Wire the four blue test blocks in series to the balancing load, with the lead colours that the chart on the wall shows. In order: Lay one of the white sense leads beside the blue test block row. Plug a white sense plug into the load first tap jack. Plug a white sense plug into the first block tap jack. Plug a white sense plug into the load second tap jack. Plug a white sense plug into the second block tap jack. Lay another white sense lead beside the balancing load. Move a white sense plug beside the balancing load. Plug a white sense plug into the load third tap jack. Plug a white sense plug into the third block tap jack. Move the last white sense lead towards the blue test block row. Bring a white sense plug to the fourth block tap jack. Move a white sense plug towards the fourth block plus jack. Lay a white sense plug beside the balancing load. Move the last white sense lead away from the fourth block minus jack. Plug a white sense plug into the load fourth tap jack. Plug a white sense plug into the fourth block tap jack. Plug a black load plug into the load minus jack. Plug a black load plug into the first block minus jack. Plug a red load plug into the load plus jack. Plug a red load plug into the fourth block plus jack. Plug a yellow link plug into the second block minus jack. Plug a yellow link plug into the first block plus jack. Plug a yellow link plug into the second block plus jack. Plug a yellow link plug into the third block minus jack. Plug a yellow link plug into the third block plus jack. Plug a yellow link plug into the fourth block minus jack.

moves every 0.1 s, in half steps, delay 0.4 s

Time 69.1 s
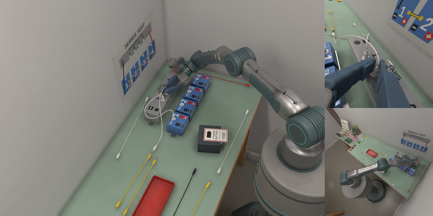C549 R478832577423556469462500593010e566744529

R499494496
hold
hold
hold
hold
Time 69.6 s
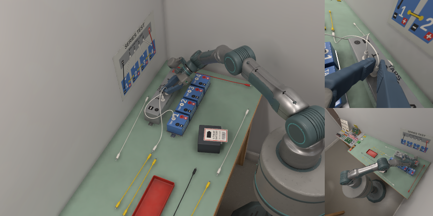C549 R478832577423556469462499593010e566742529

R499494496500500500512
hold
hold
hold
hold
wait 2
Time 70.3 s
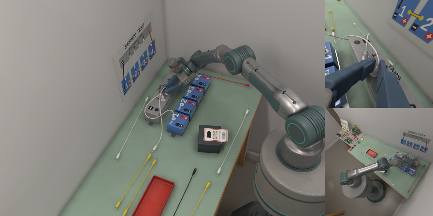C549 R478832577423556469462499593010e566742528

R502498499
R506494501
R515484508
R526472512
R538464515
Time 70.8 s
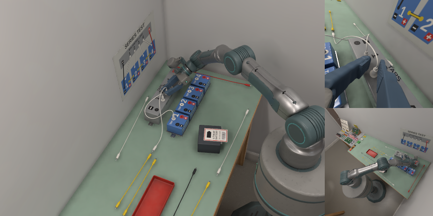C549 R477831577423556469462499593022e565741528

R544456513
R545444509
R530432487506490499504
R508424457518474500500
R486432429532456504500
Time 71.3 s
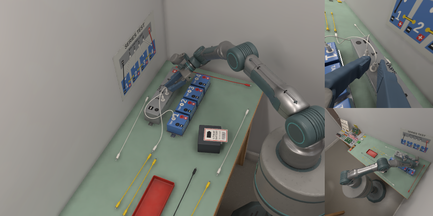C549 R483826581423556469462499593022e568738530

R476454420541444508500
R473474422543436508500
R476484428543434510500
R477488433542432512500
R479490433540432514500
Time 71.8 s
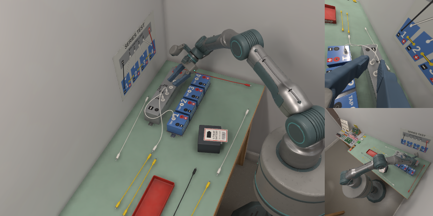C549 R486810572429560463444484581026e570720527

R479492433538432513500
R479492433538432515500
R478492435536430515500
R478494435532430514500
R478498435529428515500
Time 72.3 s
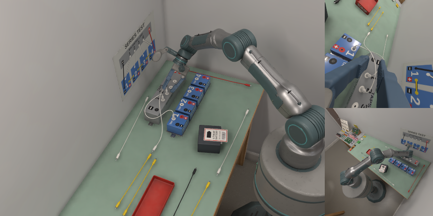C549 R480807555449571452414455525026e561714519

R478498435527428515500
R480500438525426514500
R480504438523426514500
R480510438521424513500
R480514438520424513500
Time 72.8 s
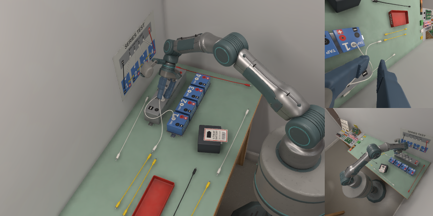C549 R474807539471581449428447456026e552711510

R481520440516424512500
R482524444514424511500
R483532449512422509500
R485540451513422507500
R488550456509422506500
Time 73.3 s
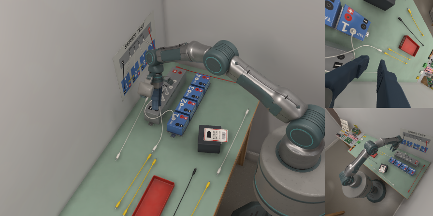C549 R468809523494589455481455413026e541712500

R490556463507422506500
R494568466505422503500
R497582462502424499500
R502590464501438496500
R508588467499460496500
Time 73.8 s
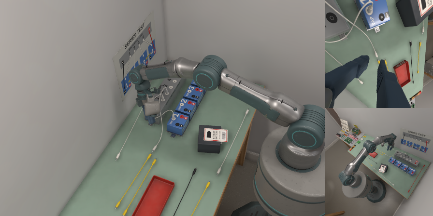C549 R464820511516593468546464419026e531721489

R514574475499480496500
R517558481
R513536489
R507512496
R506500499
